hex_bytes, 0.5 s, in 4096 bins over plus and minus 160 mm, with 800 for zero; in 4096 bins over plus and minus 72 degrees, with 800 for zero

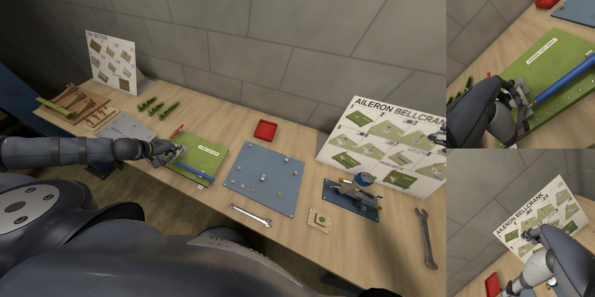R 486 254 212, -49 43 76, 87 29 40, 96, tips 15 -12 123, 21 106 124, 4 106 125, -13 107 122, -28 104 102. L -233 570 334, 0 100 -1, -50 -1 -86, 2, tips 18 -34 106, 20 -57 107, 7 -45 63, -10 -42 56, -22 -42 51. Base. Head 17 56. Camera 613, 0 83 56, 100 0 0

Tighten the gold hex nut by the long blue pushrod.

80080080080080080000080080080080080080080080080080080080080080080080B7F38028057F8AC8FFF800800800800800800800800800800800800800800800800800800800800
